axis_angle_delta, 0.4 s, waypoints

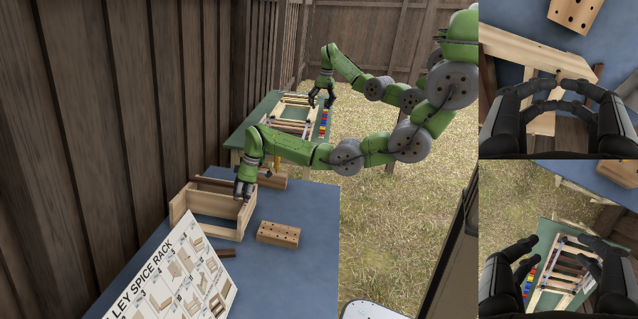R 577 -448 344, 6 -1 -100, 80 59 4, 60, tips 19 -38 146, 18 38 147, -18 38 146, -18 -38 147. L 632 242 139, 15 18 -97, -55 83 7, 3, tips 19 9 131, 18 -9 131, -18 -7 130, -18 6 129. Base. Camera 130 1119 790, 45 -78 -43, -86 -51 3

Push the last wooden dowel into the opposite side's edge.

right position: 0.0 0.0 0.0; rotation: 0.18 0.55 0.81 0.3; gripper: 6.0; thumb: 0.0 -0.1 0.0; index: 0.0 0.0 0.0; middle: 0.0 0.0 0.0; ring: 0.0 0.0 0.0
left position: 0.0 0.0 -0.3; rotation: -0.25 0.01 0.97 0.4; gripper: 0.0; thumb: 0.0 -0.3 -0.2; index: 0.0 0.6 -0.3; middle: 0.0 0.3 -0.1; ring: 0.0 -0.4 -0.2
base: 0.0 0.0 0.0
